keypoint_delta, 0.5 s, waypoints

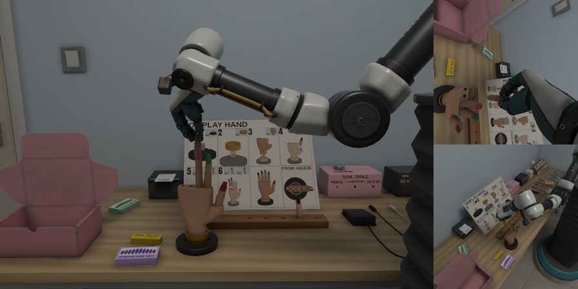R -54 122 778, 29 91 29, -71 0 70, 7, tips 16 33 125, 24 54 125, 6 57 126, -10 40 63, -21 39 57. Base. Camera 387, 0 18 98, 100 2 0

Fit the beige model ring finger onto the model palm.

R476508490510501461537501460t500504499i500500500m500496499r500500500l500500500 B500500500
